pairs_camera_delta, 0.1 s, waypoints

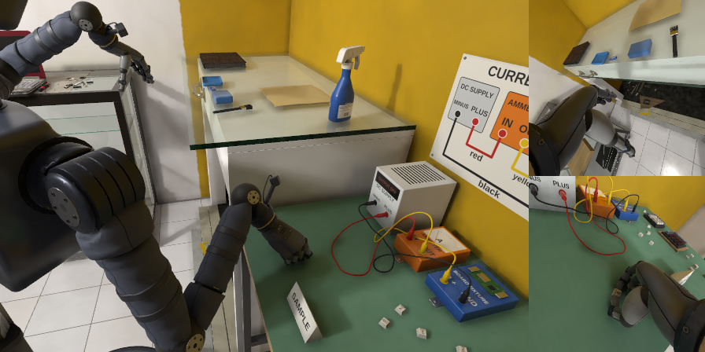R 77 212 811, 12 71 69, 85 29 -45, 6, tips 18 31 107, 18 60 108, 7 45 63, -10 43 56, -22 41 51. L -410 -296 980, -2 86 52, -47 45 -76, 96, tips 15 12 123, 21 -106 124, 4 -106 125, -13 -107 122, -28 -104 102. Camera 599, 2 -86 -52

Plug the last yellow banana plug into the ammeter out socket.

R: position x=+0 y=+5 z=+2 rotation rx=-0.2 ry=+0.0 rz=+0.1 grip=-4 thumb thumb_x=-1 thumb_y=+1 thumb_z=-2 index index_x=+1 index_y=-5 index_z=-2 middle middle_x=+0 middle_y=-1 middle_z=+3 ring ring_x=+0 ring_y=-1 ring_z=+2 little little_x=+1 little_y=-1 little_z=+1 | L: position x=+0 y=+0 z=-1
